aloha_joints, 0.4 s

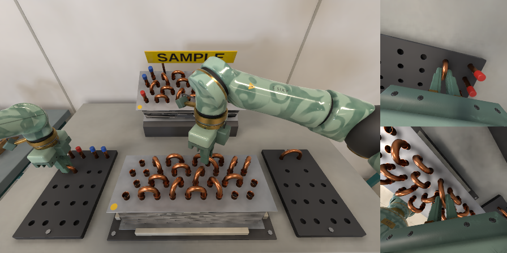R joints 93 19 -78 99 -138 125 -25, 464 -43 173, 0 0 -100, 87 -50 0, 11. L joints 98 60 -108 83 116 -84 -42, 524 417 46, 0 0 -100, 100 1 0, 12. Torso joints 283. Base. Head 0 41. Camera 173 0 527, 76 0 -65, 0 -100 0
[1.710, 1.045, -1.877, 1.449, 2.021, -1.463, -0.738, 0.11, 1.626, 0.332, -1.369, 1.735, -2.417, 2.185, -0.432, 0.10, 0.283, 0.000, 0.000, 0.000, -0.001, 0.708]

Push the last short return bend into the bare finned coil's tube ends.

[1.811, 1.077, -1.854, 1.504, 2.100, -1.608, -0.666, 0.00, 1.663, 0.333, -1.362, 1.733, -2.394, 2.206, -0.442, 0.24, 0.282, 0.000, 0.000, 0.000, 0.000, 0.709]
